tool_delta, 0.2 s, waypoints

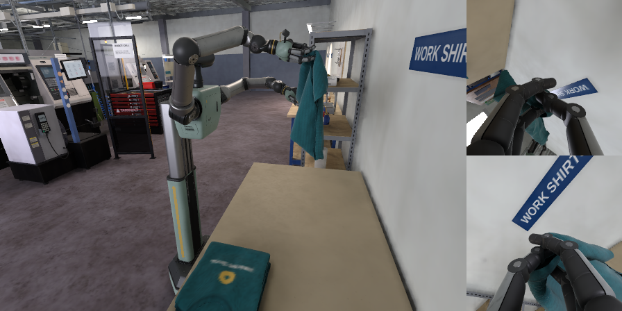R 324 -9 1104, 94 20 -27, -33 68 -65, 0, tips 0 8 140, 23 -14 139, 0 20 152, -23 -11 140. L 411 243 1463, 52 27 -81, 70 -68 23, 0, tips 0 -5 139, 23 9 139, 0 -19 150, -23 7 140. Base. Camera 822, -1 36 93, 100 3 0

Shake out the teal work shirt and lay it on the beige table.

R503484508498506486500t500517486i500500500m500465485r500497499 L505471522499498484500t500484488i500500500m500531487r500502499
